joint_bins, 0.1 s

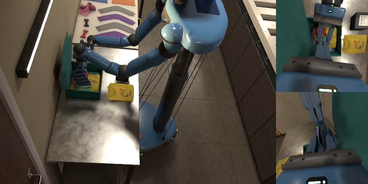R joints -3 21 70 71 -77 96, 606 17 254, 19 93 -31, 98 -20 0, 28. L joints -10 35 84 26 -111 99, 610 30 318, 2 -43 -90, -98 18 -11, 2. Torso joints 813. Base. Camera 388 1305 1653, -11 -61 -79, -99 0 13

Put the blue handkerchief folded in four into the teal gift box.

128 128 128 128 128 128 55 128 128 128 128 128 128 0 128 128 128 128
